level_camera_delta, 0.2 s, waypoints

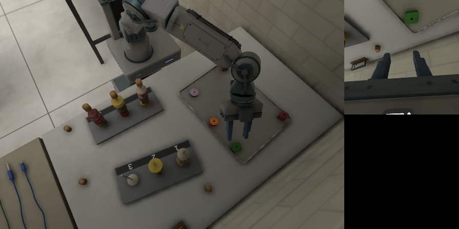R 205 583 179, 6 80 -60, 99 0 10, 43. Base. Camera 712, -1 92 40, 100 1 0

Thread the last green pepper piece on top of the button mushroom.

R524532508500502500500 B500500500
